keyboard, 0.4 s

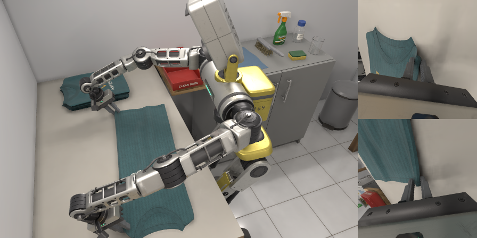R -328 946 1083, 49 86 10, -85 50 -18, 17. L -199 946 465, 49 87 10, -85 50 -18, 17. Base. Camera 1748, -1 68 73, 100 1 0

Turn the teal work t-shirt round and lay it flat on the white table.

R> a13 r12 s3 k1 j6 z6 L> a13 r11 s3 k1 j6 z5
